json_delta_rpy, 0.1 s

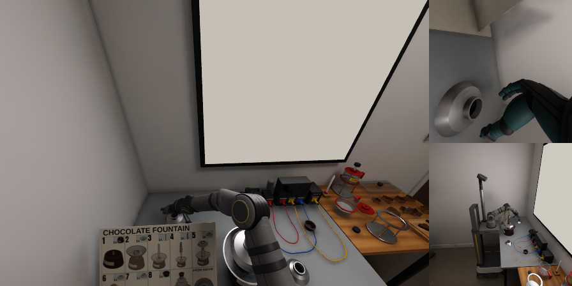R 554 351 92, 60 3 -80, -5 100 0, 66, tips 13 0 105, 18 79 105, 4 79 105. Base. Camera 31 154 783, 88 -5 -47, -6 -100 0

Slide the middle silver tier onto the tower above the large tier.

{"arm": {"position": {"x": 0.4, "y": 0.0, "z": -1.8}, "grip": 0.77, "thumb": {"thumb_x": 0.1, "thumb_y": 3.9, "thumb_z": 0.5}, "index": {"index_x": 0.0, "index_y": -3.0, "index_z": 0.5}, "middle": {"middle_x": 0.0, "middle_y": -1.2, "middle_z": 0.0}}}
